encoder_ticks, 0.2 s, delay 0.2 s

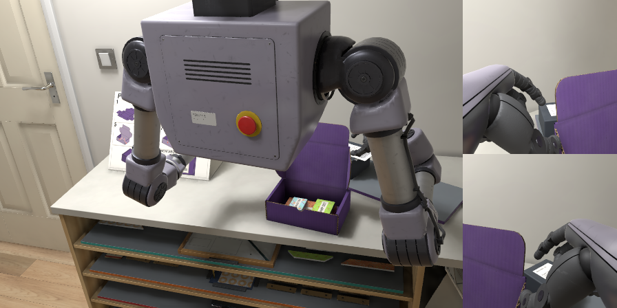R joints -5 16 101 -106 45 157, 472 -116 209, 19 70 -69, 91 14 39, 29, tips 19 19 123, 24 83 126, 5 44 74, -11 40 66, -27 38 60. L joints -5 16 100 -106 46 157, 473 115 210, 18 -70 -69, -91 15 -39, 29, tips 20 -19 124, 24 -82 126, 5 -44 74, -11 -40 66, -27 -38 60. Torso joints 635. Base. Camera -710 -360 829, 77 43 -47, 44 -89 -9
1987,2229,3192,837,2565,3837,29,19,19,123,24,83,126,5,44,74,-11,40,66,-27,38,60,1992,2227,3187,840,2573,3831,29,20,-19,124,24,-82,126,5,-44,74,-11,-40,66,-27,-38,60,635,0,0,2048

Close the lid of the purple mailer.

1977,2209,3182,857,2675,3755,53,12,-4,123,23,83,126,5,44,74,-11,40,66,-27,38,60,1982,2207,3181,853,2685,3755,51,13,3,123,24,-82,126,5,-44,74,-11,-40,66,-27,-38,60,634,0,0,2048
